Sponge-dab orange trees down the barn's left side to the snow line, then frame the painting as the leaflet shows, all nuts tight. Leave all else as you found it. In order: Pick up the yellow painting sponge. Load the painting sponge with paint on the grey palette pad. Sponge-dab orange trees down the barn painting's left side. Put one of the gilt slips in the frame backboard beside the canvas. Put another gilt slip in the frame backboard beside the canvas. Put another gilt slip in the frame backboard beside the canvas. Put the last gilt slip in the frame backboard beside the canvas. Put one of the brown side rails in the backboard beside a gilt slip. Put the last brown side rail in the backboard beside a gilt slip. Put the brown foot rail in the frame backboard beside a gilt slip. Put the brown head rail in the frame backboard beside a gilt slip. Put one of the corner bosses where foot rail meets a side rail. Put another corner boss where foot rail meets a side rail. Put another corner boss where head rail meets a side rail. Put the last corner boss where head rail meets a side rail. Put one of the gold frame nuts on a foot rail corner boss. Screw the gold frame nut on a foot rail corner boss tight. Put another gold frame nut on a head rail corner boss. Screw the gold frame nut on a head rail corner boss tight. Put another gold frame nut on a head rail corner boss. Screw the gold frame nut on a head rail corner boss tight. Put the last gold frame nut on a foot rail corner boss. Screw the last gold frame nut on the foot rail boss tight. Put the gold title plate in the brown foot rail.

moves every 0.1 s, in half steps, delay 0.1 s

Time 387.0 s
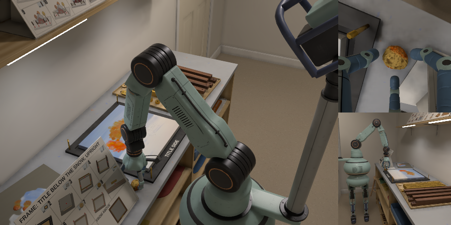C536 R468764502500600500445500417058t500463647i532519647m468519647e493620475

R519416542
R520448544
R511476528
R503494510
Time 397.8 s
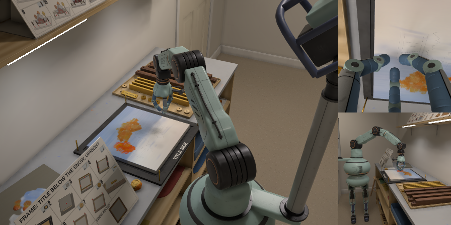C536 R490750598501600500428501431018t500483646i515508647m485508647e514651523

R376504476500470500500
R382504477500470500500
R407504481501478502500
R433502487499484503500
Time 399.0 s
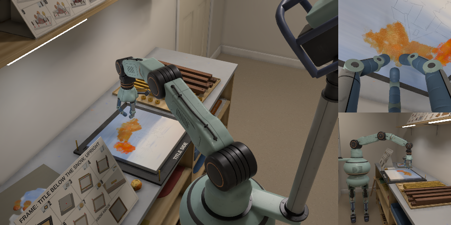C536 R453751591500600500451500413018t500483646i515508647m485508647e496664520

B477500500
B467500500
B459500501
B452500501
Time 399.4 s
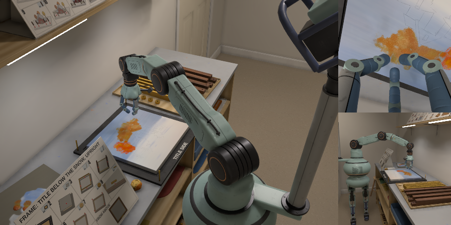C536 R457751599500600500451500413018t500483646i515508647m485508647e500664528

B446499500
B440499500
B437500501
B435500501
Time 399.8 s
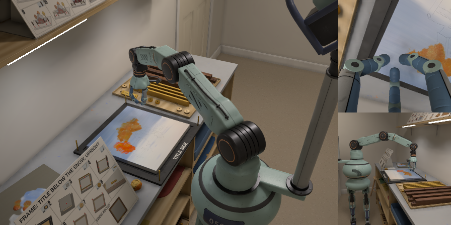C536 R467751621500600500451500413018t500483646i515508647m485508647e509664550

B433500501
B432499501
B434499501
B437500500
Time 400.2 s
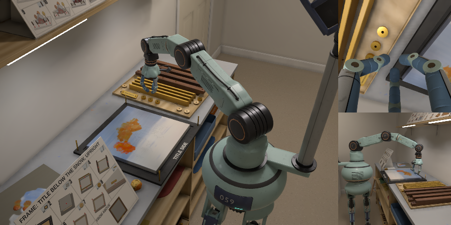C536 R479751648500600500452500412018t500483646i515508647m485508647e521664577

B440500500
B447500501
B452499501
B459499500
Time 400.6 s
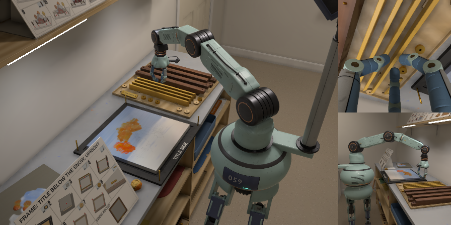C536 R490751672500600499452500412018t500483646i515508647m485508647e532664601

B466500500
B476500500
B485500500
hold
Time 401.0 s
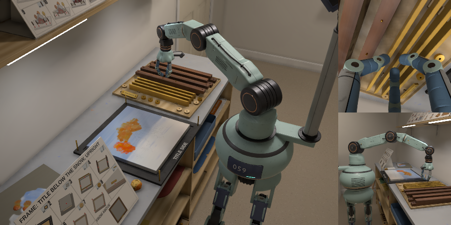C536 R496751686500600499452500412018t500483646i515508647m485508647e538664615

hold
hold
hold
hold
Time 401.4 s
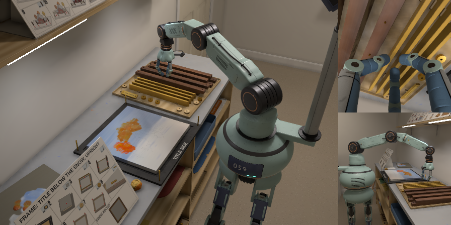C536 R496751687500600500452500412018t500483646i515508647m485508647e539664616

Rt500504500i507504499m492504500
Rm493504499
Ri507504499m493504499
Ri509505500m491505500
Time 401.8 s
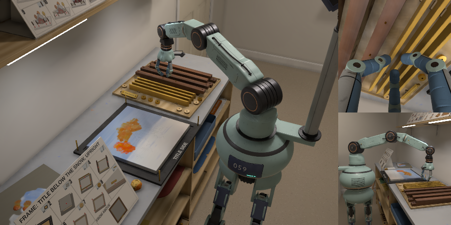C536 R496751687500600500452500412023t500485646i519511646m481511646e539664616

Ri510506501m490506501
Ri511506501m489506501
Ri509505500m491505500
hold
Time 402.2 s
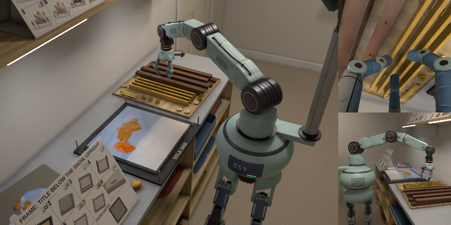C536 R496751687500600500452500412039t500486646i530517647m470517647e539664616

Rm497502500
Ri502501500
hold
hold
R499528498
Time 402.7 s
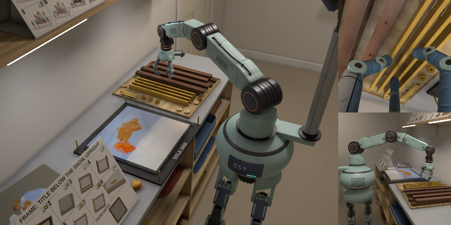C536 R496751687500600500452500412048t500486646i536520646m464520647e539664616

R497556499
R498568501
R500566500
R499550498
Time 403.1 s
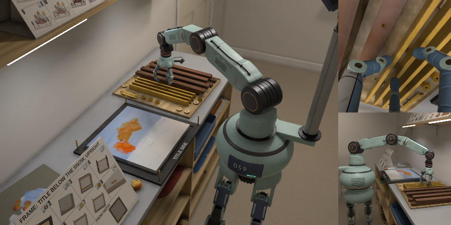C536 R496763687500600499452500412048t500486646i536521646m464520647e538669617

R499532498
R500516500
hold
hold
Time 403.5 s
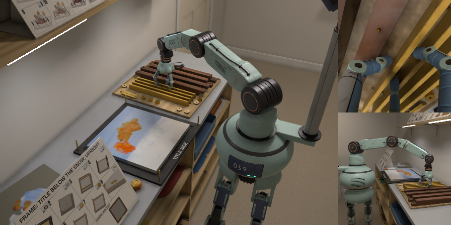C536 R496769687500600500452500412048t500486646i536521646m464520647e537674618

hold
Rt500509498i492495500m508496500
hold
hold
Rt500503499i497498500
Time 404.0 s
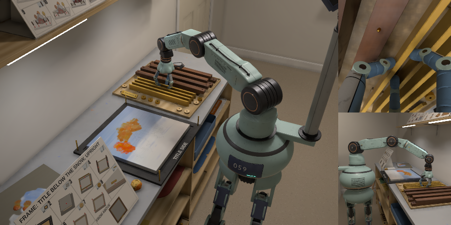C536 R496769687500600500452500412034t500493645i530517646m471518647e537674618

Rt500505499i496497500m503497500
Rt500506498i495496500m503496500
Rt500507498i495495500m503494499
Rt500506497m504493498
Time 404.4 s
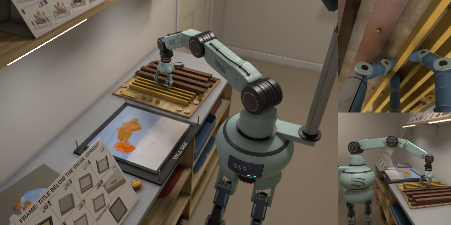C536 R496769687500600500452500412031t500495646i527517647m472517647e537674618

Ri497494498
Rt500505496i498493497m504492497
hold
hold
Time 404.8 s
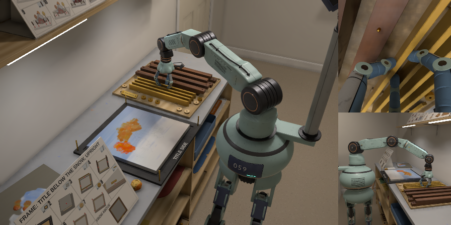C536 R496769687500600500452500412029t500494646i527516647m473516646e537674618

R500474500
R500444500
R500414496500502500500
R494398485500508500500
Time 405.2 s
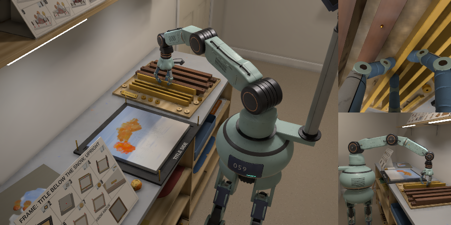C536 R496761687500600500452500412029t500493645i527515646m473515646e538670617

R485416456499526498500
R475448427499542498500
R470476412500552500500
R468492406498556501500
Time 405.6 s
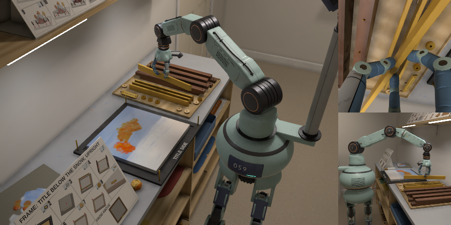C536 R492745675500600500433500426029t500493645i526515646m473515646e537653610

R468500406497556499500
R469502407497554499500
R468500406499556498500
R469500407500556500500
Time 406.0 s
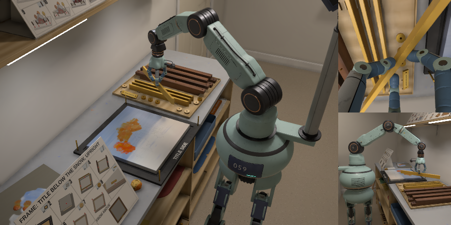C536 R485745654500600500408500461029t500493645i526515646m473515646e533641597

R469500407498554501500
R468500406498556501500
R469500407497556499500
R469502407497556499500
